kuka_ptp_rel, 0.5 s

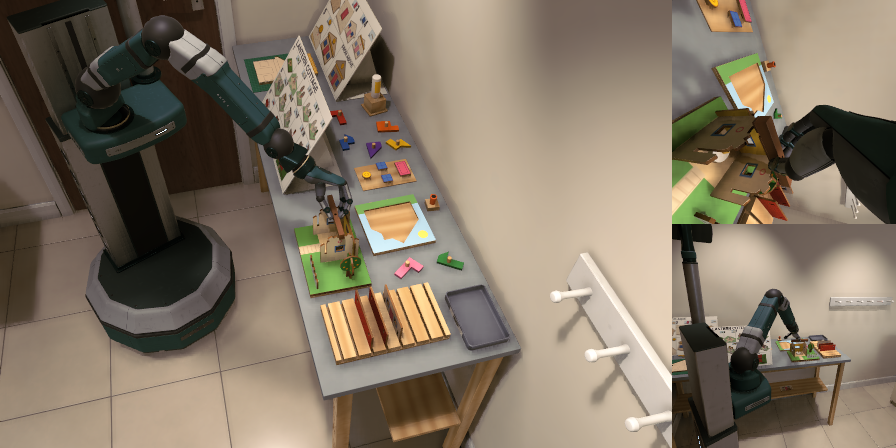R joints -29 44 90 -7 -47, 684 333 924, 55 -20 -81, 42 91 6, 9, tips 15 33 125, 22 56 126, 4 57 125. Torso joints 617. Base. Camera 1479 -298 2072, -51 40 -76, 61 79 1

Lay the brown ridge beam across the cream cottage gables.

PTP_REL {A1 0.03, A2 0.62, A3 0.01, A4 -0.81, A5 0.64}
GRIP(0.0)
